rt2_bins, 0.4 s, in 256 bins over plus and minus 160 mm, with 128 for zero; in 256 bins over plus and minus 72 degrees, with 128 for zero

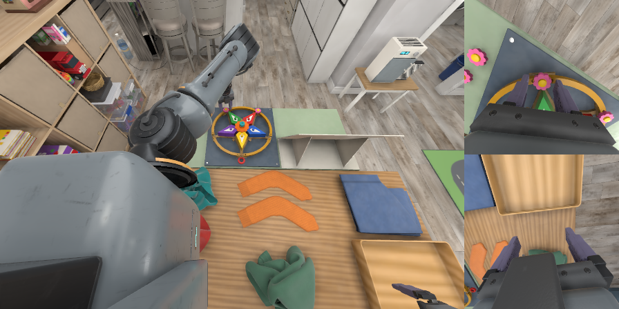R 628 -158 222, 14 2 -99, -2 -100 -2, 94. L 174 761 56, 0 0 -100, 96 28 0, 50. Base. Head 86 63. Camera 165 63 782, 3 45 -89, 100 -7 0

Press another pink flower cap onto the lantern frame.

0 128 128 128 128 128 128 0 87 125 136 128 128 126 119 128 128 128 128 128
